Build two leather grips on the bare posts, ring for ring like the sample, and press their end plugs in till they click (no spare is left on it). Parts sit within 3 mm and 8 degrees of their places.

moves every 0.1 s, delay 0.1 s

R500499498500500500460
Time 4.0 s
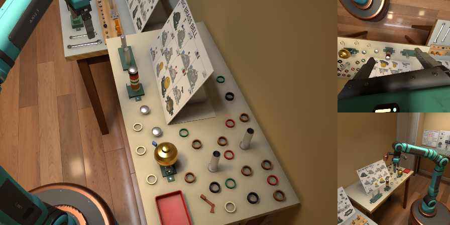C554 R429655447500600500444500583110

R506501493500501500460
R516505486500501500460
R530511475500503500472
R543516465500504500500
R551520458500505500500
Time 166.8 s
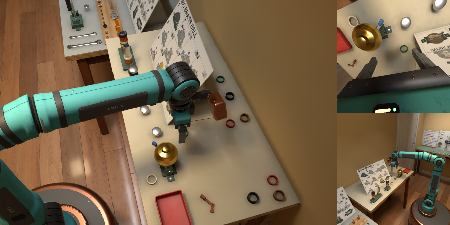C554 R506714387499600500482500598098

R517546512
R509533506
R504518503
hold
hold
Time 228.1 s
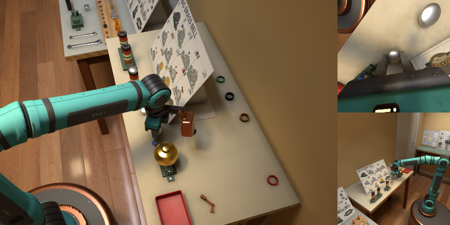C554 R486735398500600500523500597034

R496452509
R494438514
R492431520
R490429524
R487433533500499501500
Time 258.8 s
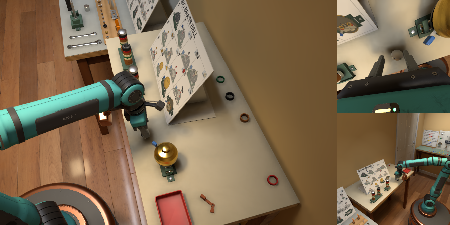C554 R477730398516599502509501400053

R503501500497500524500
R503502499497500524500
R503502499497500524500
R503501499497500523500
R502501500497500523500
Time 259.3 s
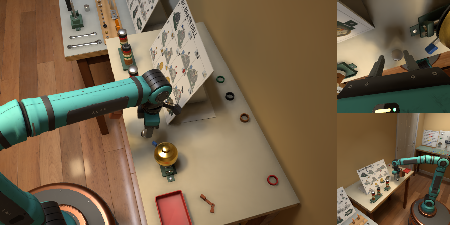C554 R478730398482598499509500400053

R502501500498500522500
R501502500498500522500
R502501499498500520500
R501501499498500515500
hold
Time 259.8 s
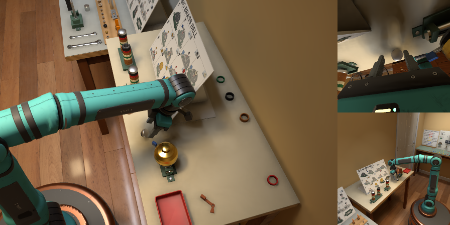C554 R479731398454588496509501400053

hold
hold
R499499500
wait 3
R499499500
hold
hold
R498499498498506498500
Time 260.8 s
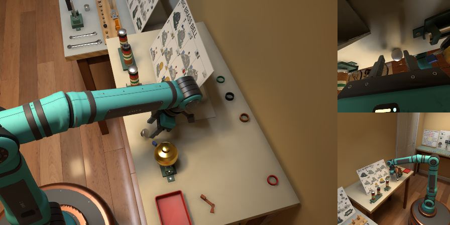C554 R480732398447585495509500400053

R498499497497511496500
R497499495495516494500
R497498495495518493500
R498499495494519494500
R498499495494518494500
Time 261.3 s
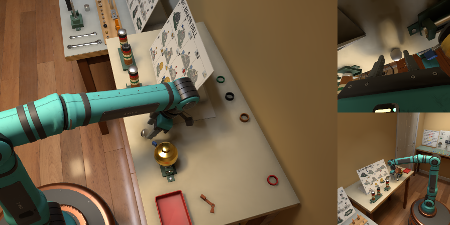C554 R479732397451587499495496400053

R497501495494516495500
R495504496495512496500
R493508497497508498500
R493510498
R494508499
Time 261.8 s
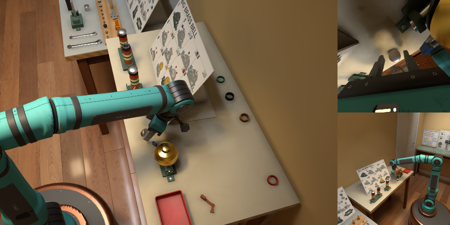C554 R478733395456590501474489404053

hold
hold
R499500500500500500460
R499499499500500500460
R499499499500500500460
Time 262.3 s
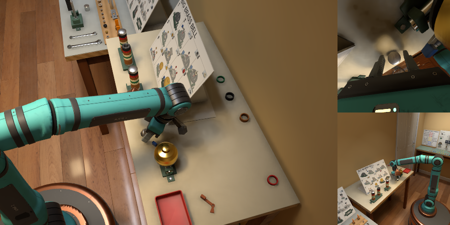C554 R477735395457590502473489404040

hold
R500497500500500499500
R500488504500500497500
R500476510499501495500
R499464523498502491500
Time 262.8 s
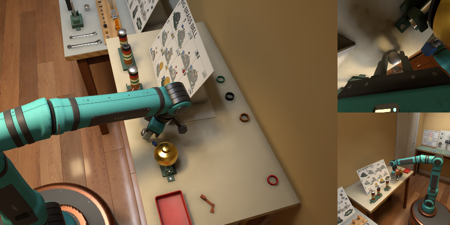C554 R477734396458591502473489404034

R498458535497502488500
R497456547497502485500
R497458554497502483500
R497460558497503482500
R497461560497503481500
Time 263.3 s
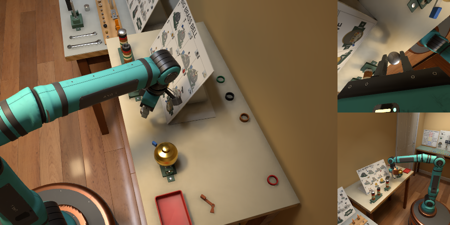C554 R477718411475597498468489406034

R497461560497503480500
R497460560497503480500
R497461560496503480500
R497462560496502480500
R496465560496502480500
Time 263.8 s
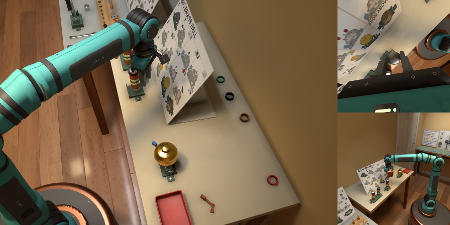C554 R476703435501600492462493408034

R494469559496502481500
R488481559496502481500
R482493560495501482500
R475502561495501482500
R472507560495501483500
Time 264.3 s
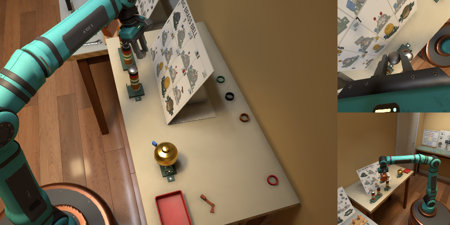C554 R473695459526595485458497409034

R472509556496501485500
R475511550497500487500
R481511537498500491500
R487510524499500494500
R493507511
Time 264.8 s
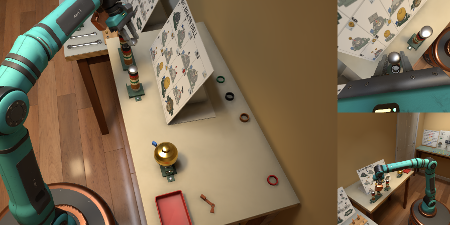C554 R464698479542588479457499410034

R497504504500500498500
hold
hold
R500499499
hold
hold
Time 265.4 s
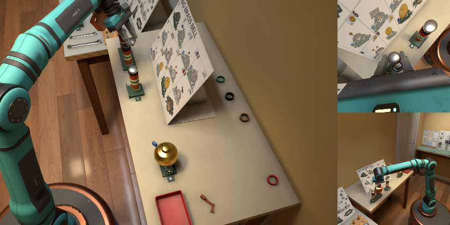C554 R462701482545587479457500410034

hold
hold
R500498497
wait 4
R491499502
R483500506
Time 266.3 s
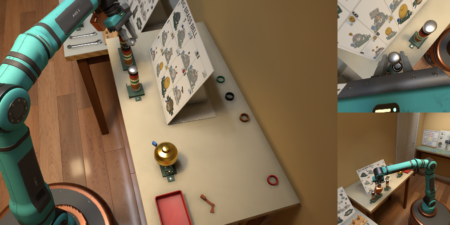C554 R463701482545587479457500410034

R479503508
R481506507
R487510504
R493511501
R497511499
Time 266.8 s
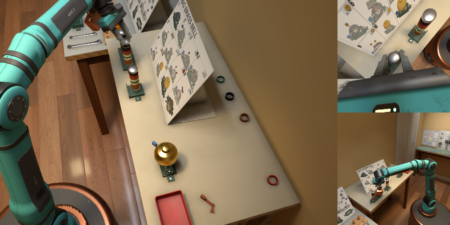C554 R456703484545587478457500410034

R499511499
R499510499
R500511499
R501512498
R501510497
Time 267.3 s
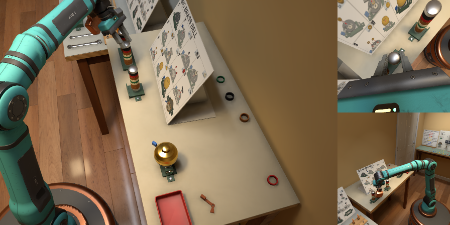C554 R456708485545587479457500410033

R501508497
R501507498
R501501498
R500496498
R500493498
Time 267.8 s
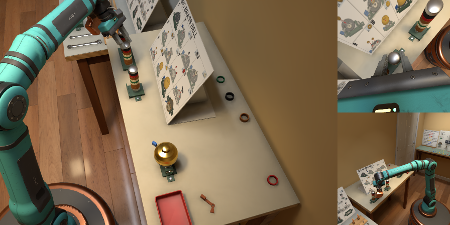C554 R455708485545587479457501410034

R500491498
R500491497
R500493497
hold
hold
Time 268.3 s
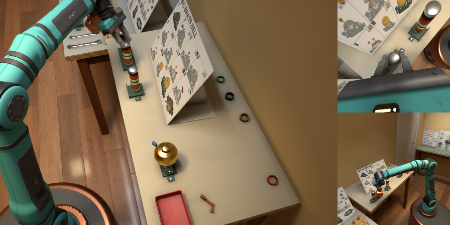C554 R455707485545587479457501410034

hold
R500500498
R500502498
R500504498
R500505498499500500517
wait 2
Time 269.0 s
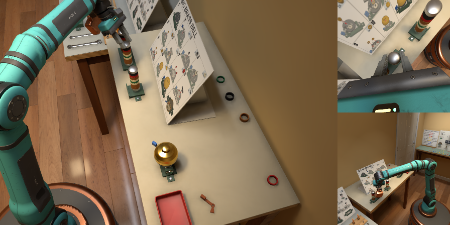C554 R455708485545587479457501410035

hold
R499497499
R496486497
R492472496
R483456492
